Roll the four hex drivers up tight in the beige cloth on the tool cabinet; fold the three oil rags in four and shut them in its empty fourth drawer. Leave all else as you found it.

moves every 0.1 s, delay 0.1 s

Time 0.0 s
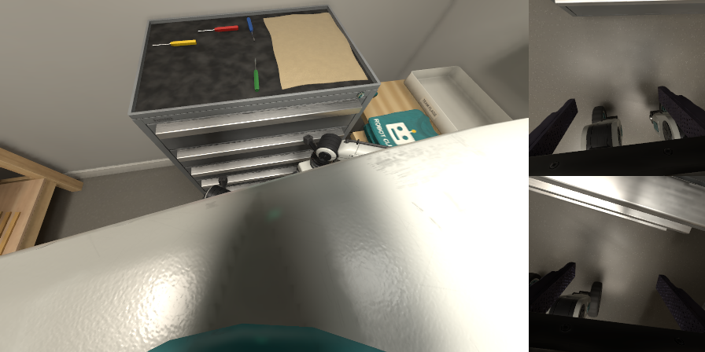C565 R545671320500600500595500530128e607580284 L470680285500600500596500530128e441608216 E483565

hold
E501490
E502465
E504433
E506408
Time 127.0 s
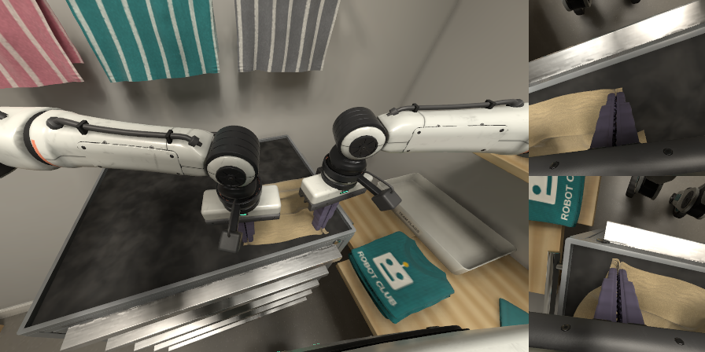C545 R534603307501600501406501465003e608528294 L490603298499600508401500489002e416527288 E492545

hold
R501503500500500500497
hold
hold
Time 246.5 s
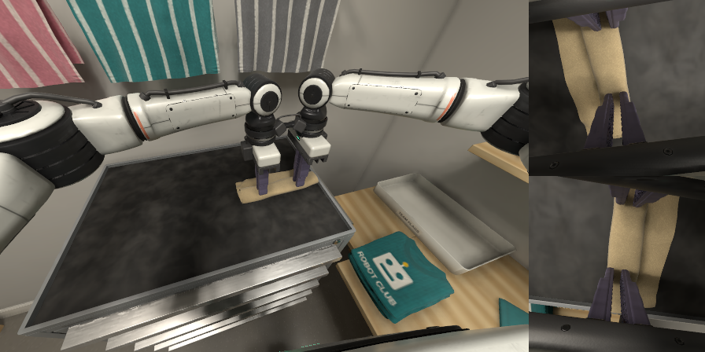C545 R525599342500600500471500596012e590528304 L498599334500600500529500404011e435531293 E492545

R497502512e490498504 L497504512
R497502512 L497504512
R497502513 L496503513
R497502513 L496503513
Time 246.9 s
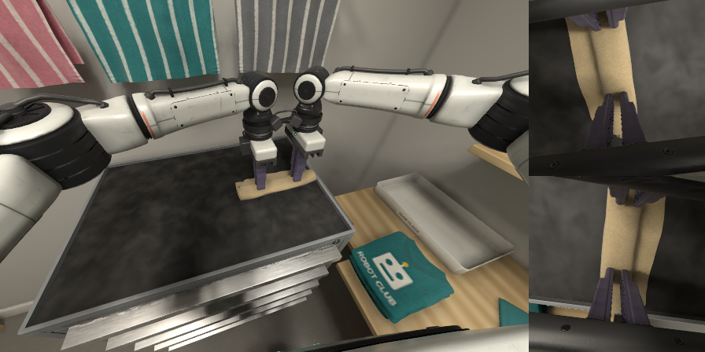C545 R524599346500600500471500596012e587527306 L496599338500600499529499404011e437532293 E492545

R497502513 L497503512
R497502512 L497503512
R497502512 L496504513
R497502513 L496504513
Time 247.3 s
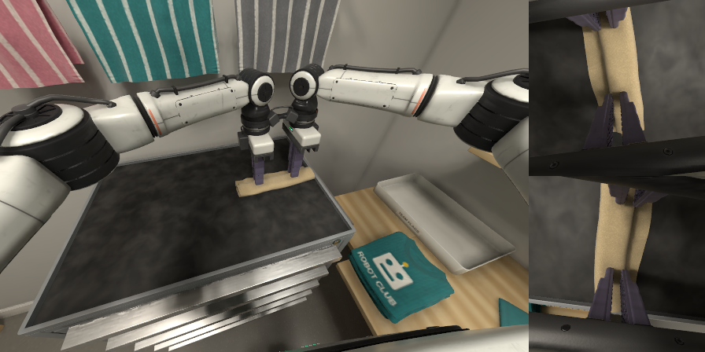C545 R522599352500600499471500596012e582528307 L495599344500600499529499404011e440533293 E492545

R497501513 L496503513
R497502512 L496503512
R497502510 L497504510
R498501507 L499503506
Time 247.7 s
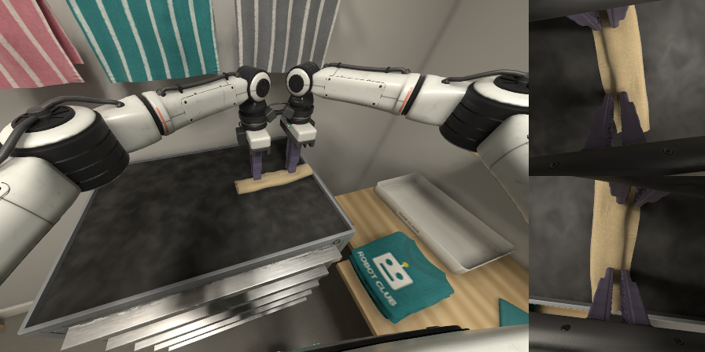C545 R521599356500600500471500596012e578529308 L493599348500600499529499404011e443533293 E492545

R500498503 L499500503
R501495500 L499497501
R502491496 L500492496
R503488492 L502489491
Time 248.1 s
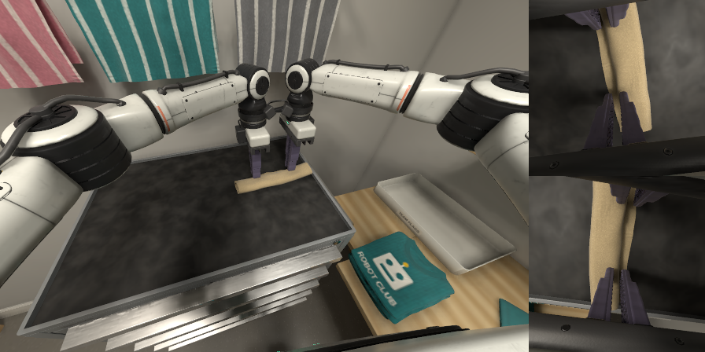C545 R521597356500600500471500596012e579528308 L493598348500600499529499404011e442532292 E492545

R504491486 L504491485e489491499
R505497481e515494495 L505497482
R505503482e514496495 L505502483
R504507486 L504507485
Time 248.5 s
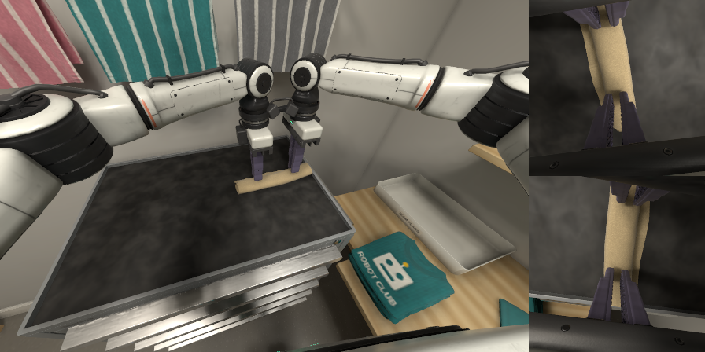C545 R523595350500600500471500596012e583526306 L495595342500600500529500404011e439530292 E492545

R503509491 L502509491
R501509496 L501509497
R500508499 L501508499
R500505501 L500505500
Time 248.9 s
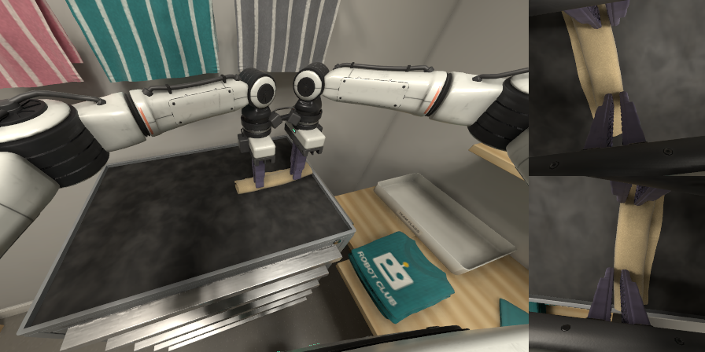C545 R524598347500600500471500596012e587527305 L496599338500600500529500404011e437531292 E492545

R500503502 L500504501
R499502504 L499504504
R498502508 L498504508
R497502511 L497504511
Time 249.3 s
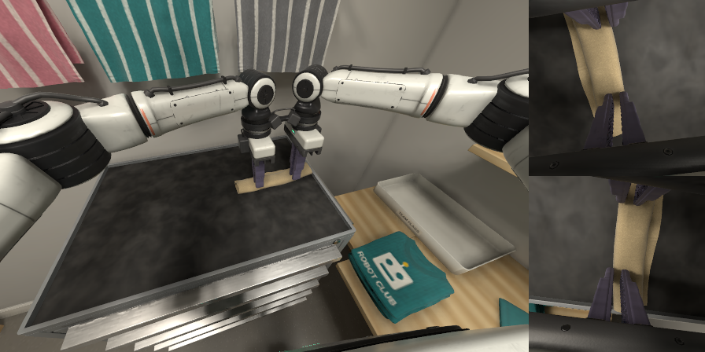C545 R523599348500600500471500596012e585528306 L495599340500600500529500404011e437532293 E492545

R497502512 L497504511
R497502512 L497504512
R497502513 L496504513
R497502513 L496504513
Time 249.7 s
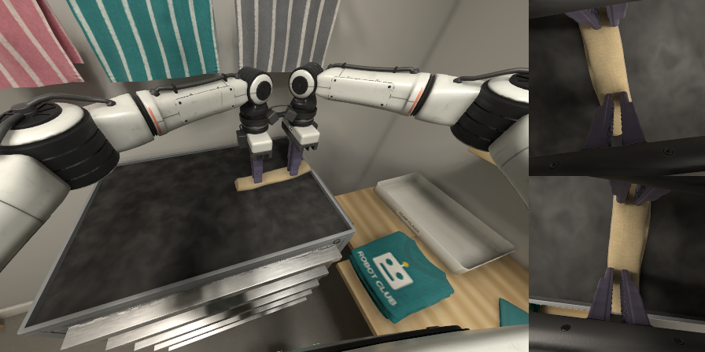C545 R522599353500600500471500596012e581528308 L494599345500600500529500404011e440532293 E492545

R496502513 L497504513
R497503513 L497505513
R497503513 L496505513500500500500
R497503512 L496504513
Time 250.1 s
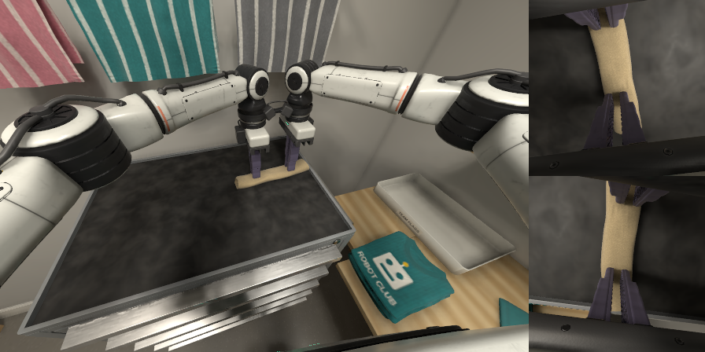C545 R520599358499600500471500596012e576529309 L492599350500600499529499404011e444533293 E492545

R497503513 L496504513
R498503513 L497505512
R499503510 L498505510
R500503507 L499504507
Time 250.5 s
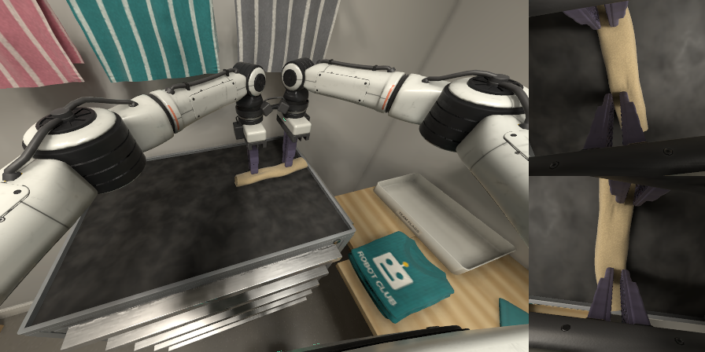C545 R519598363500600500471500596012e572530310 L491599354500600499529499404011e449533293 E492545

R500502504 L499503504
R500501502 L500502502
hold
R501501501
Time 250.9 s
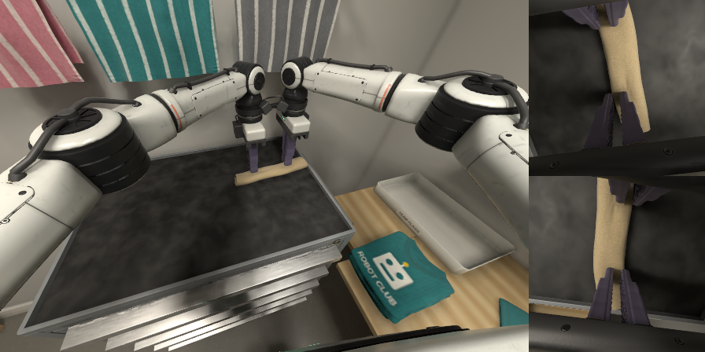C545 R518598363500600500471500596012e571530310 L491599355500600499529499404011e450533293 E492545

hold
hold
R501497501 L500498501
R501493500 L501493501
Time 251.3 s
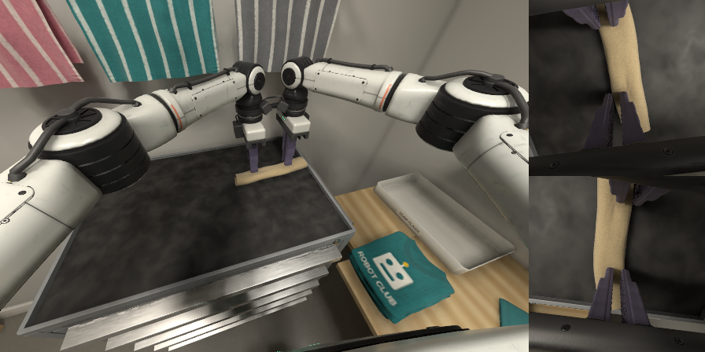C545 R519598363500600500471500596012e571530309 L490598355500600499529499404011e450533292 E492545

R500491500e500491499 L501491500
R500490499 L501490499
R499493499 L500493499
R500496500 L500496500
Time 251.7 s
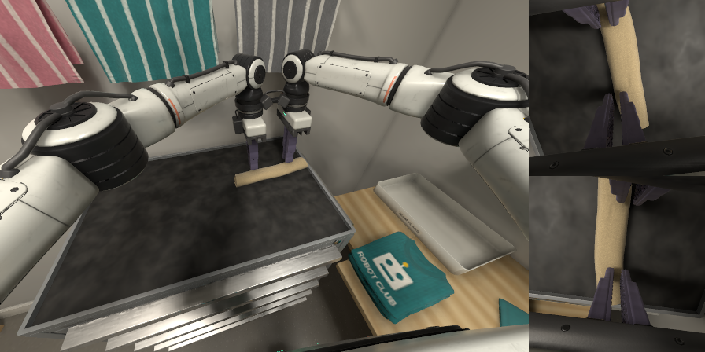C545 R519594363500600500471500596012e571527309 L491595355500600499529499404011e450531292 E492545

R500498500 L500498500
hold
hold
hold
E508493
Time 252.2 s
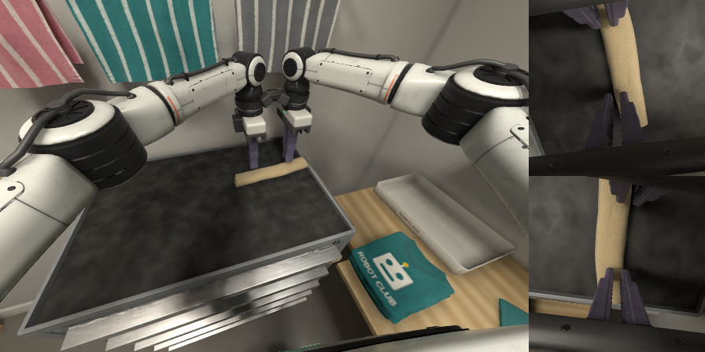C545 R519594363500600500471500596012e571527309 L491594355500600499529499404011e450531292 E492545

E531476
E560455
E580441
E579442
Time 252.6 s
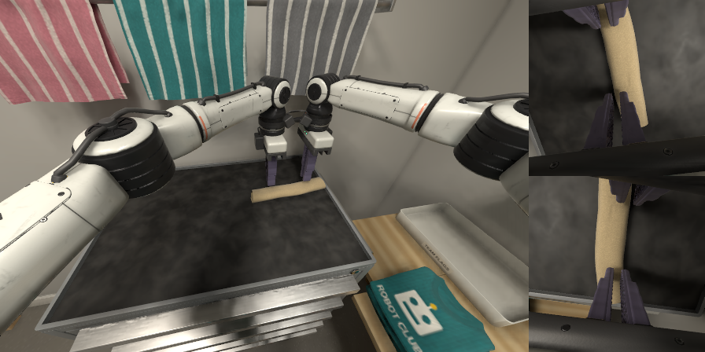C536 R545597355500600500491500600012e586530292 L516598353500600499509499400011e464534300 E504536

E557458
hold
hold
hold
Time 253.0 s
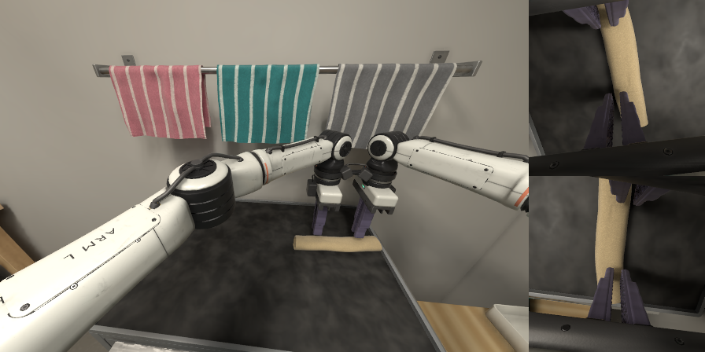C528 R569600343500600500511500599012e597533273 L540601346500600499490499401011e478538304 E515528

hold
hold
hold
R499498499503500500503 L497498500502500499503
R497496499506500500508 L494496500506500498509
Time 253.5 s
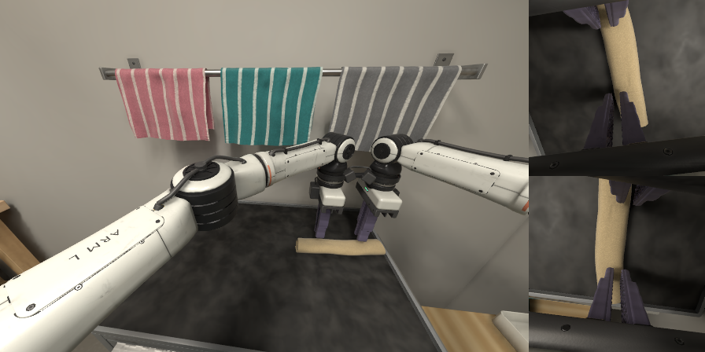C528 R570601343500600501511500599012e597533273 L541601346500600500489500401011e479538305 E515528

R494492498510500500500 L488492499510500497500e460488516
R491489496513499501514 L484490498513501496514
R490487496515499501500 L482488498514501495500
R489486497517499502505 L481487498515501495505
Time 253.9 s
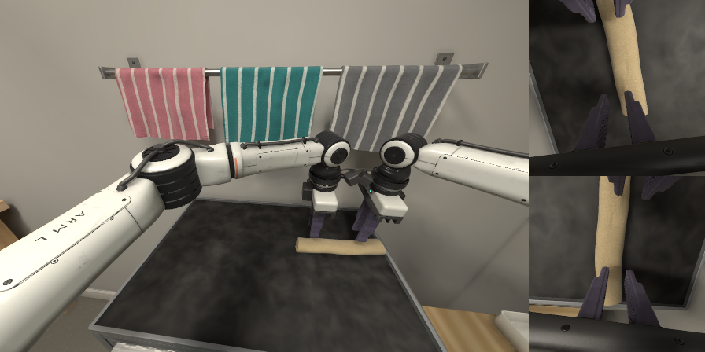C528 R567596342499598518510483598026e605531267 L535597346505598517489517402025e463533311 E515528

R488486499518499502500 L480488500517501495500
R487486501518499502500 L480488501517501495500
R486487502518498501500 L479488502516502495500
R485488504517497501503e511499487 L479488503516504495504
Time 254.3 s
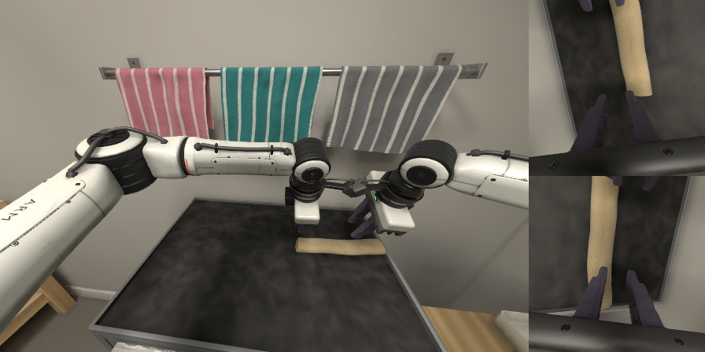C528 R561589342496588547509453588031e616530256 L525591346514588544490546412030e440527313 E515528

R485489505517496501500e509500489 L479489504517504496500
R485489506518496501500 L478489506517504496500
R484489506518496501500 L478489507517504496500
R483489506517496500504 L477489507517504496504e468499493
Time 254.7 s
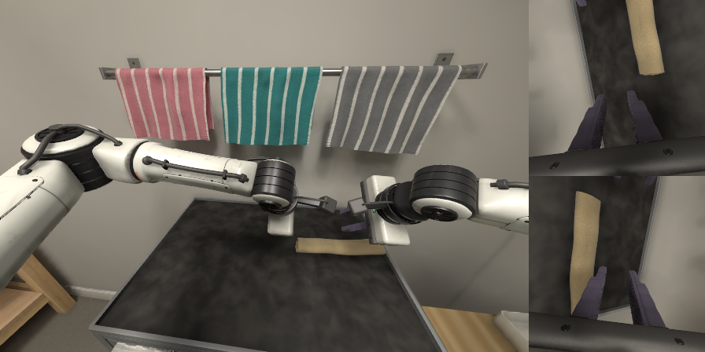C528 R554584344492572569505432573034e619532252 L515586349523573565489568428034e425527311 E515528

R482489506517496500500 L477489508517504496500
R483489506518496501500 L478488508517504495500
R484488506518496501500 L478488508517503495500
R483488506518496501504 L478488508517503496503
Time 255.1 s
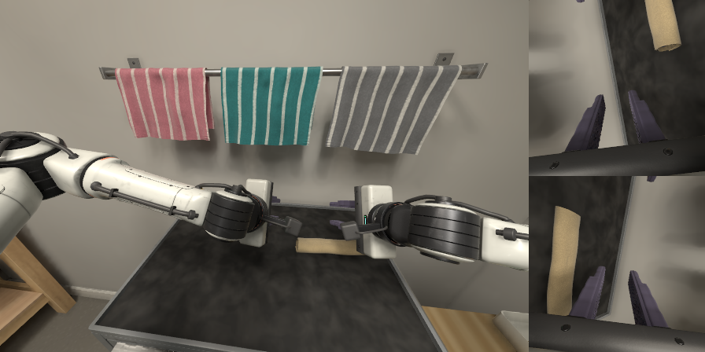C528 R546579346486552585502415552038e620538252 L505580352532551580491585448038e411530307 E515528

R483487507518496500500 L479488508517504496500
R483487506518496500500 L480487509517504495500
R485486506519496501500 L481486508517504495500
R486486505519496501503 L483486507518504495503
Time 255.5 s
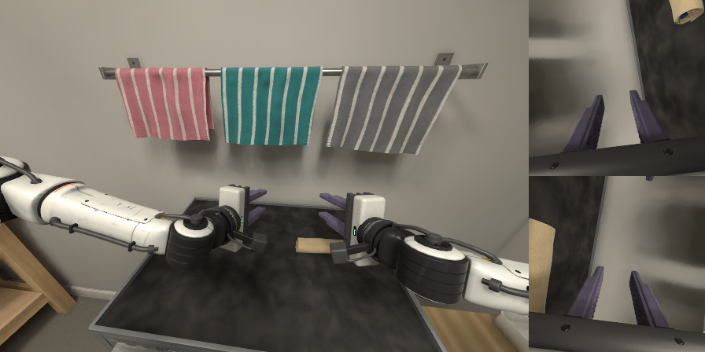C528 R539574349481527594501404527042e620547253 L496575355540527588495596472041e397537301 E515528

R487485505518496500500 L484485507518503496500e478515485
R487484506518497499500 L484484507518502497500e483512487
R488484506519498499500 L485483507518501497500e486512489
R490484506519499498500e490520506 L485483507519501497500e489511491
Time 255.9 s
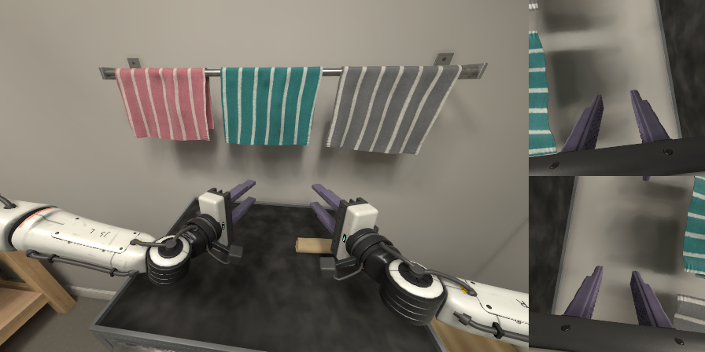C528 R533567351476500597500400500045e617557255 L489568358544501590500600499044e389543294 E515528

R490483506519500498500e489518507 L486483507519500498500
R490482506519500498503e488516508 L486482506519500498503
R491482507518500498500 L487482506518500498500
R491481508518500498500 L487481506518500498500
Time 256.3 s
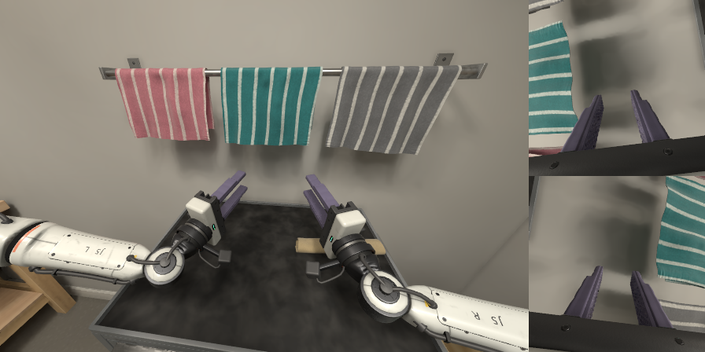C528 R529560354476474594496404473045e612565258 L483561361544475586502596527044e386547292 E515528

R492481508519500498500 L488481506519500497500
R492481508519500498500 L489481506519500497500
R492481508518500498500 L491480506518500498500
R493480507518500498500e483501513 L491481505518500498500e506501507
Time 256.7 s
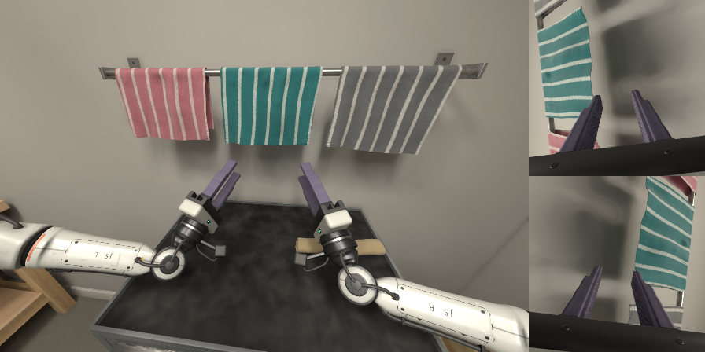C528 R525551358475450583494415447048e604570263 L478552364542450576506585553047e387550292 E515528

R494484506515500498500 L492484504515500498500
R496490504510500498500 L496489503510500499500
R498495502505500499500 L498495502505500500500
L499498500502500500500
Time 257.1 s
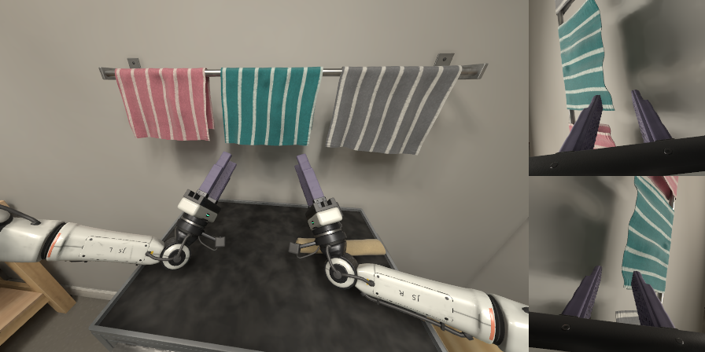C528 R523547360473438573492425434048e599570267 L476548365542438566507575566047e389550294 E515528

hold
hold
R501499500
R501498502 L501498502
R501495504 L501495504
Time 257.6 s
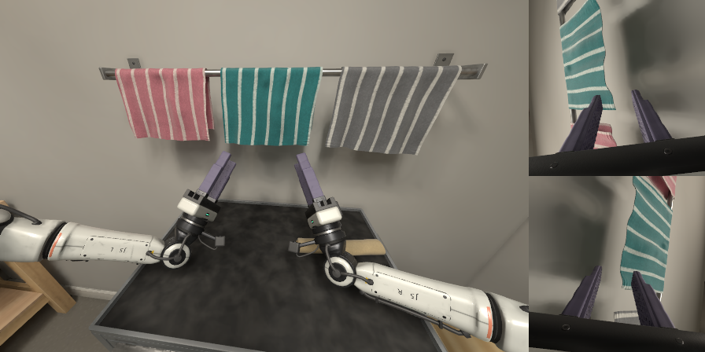C528 R523546360473437573492426434048e599570267 L476547365542438566507575566047e389550294 E515528

R500491507 L501490507
R500486509 L502486509
R500484508 L503483508
R500483506 L503483506
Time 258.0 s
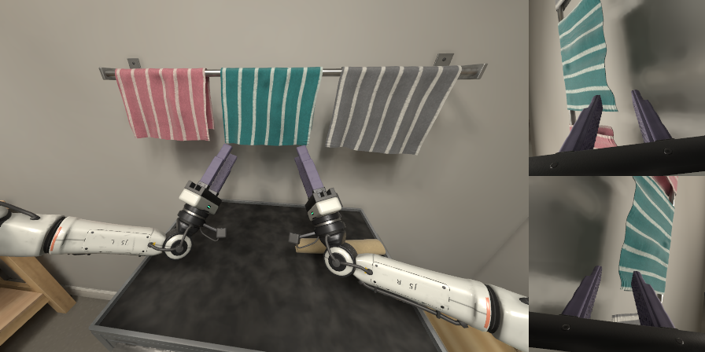C528 R523540363473437573492426434048e599567268 L477541368542438566507575566047e389548295 E515528

R499483504 L503482504
R498483502 L502482503
R498486501 L502487501
R499492501 L501492501e501495501
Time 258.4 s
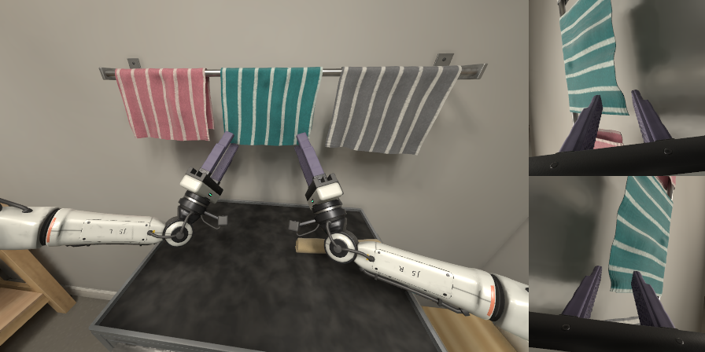C528 R523534365473437573492425434048e599565269 L478535370542437566507575566047e388546294 E515528

R500497501 Le502495502
R500499500 L500499500
hold
R500500500500500500493 L500500500500500500493
hold
